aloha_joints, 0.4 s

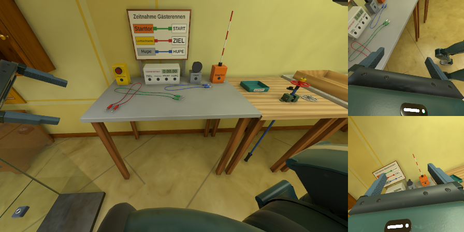R joints 85 110 -32 128 57 -59 -117, 344 -485 480, 92 -37 14, -33 -91 -23, 110. L joints 65 45 -26 105 -75 89 -49, 456 145 245, 18 -78 -61, -92 9 -38, 110. Torso joints 256. Base. Camera 109 -32 396, 72 -29 -62, -38 -93 0
[1.136, 0.785, -0.461, 1.838, -1.311, 1.552, -0.853, 1.00, 1.491, 1.918, -0.556, 2.240, 0.999, -1.022, -2.034, 1.00, 0.256, 0.000, 0.000, 0.000]

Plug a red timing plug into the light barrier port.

[1.131, 0.786, -0.461, 1.840, -1.312, 1.549, -0.855, 1.00, 1.445, 1.860, -0.707, 2.211, 0.599, -0.530, -1.868, 1.00, 0.258, 0.000, 0.000, 0.000]
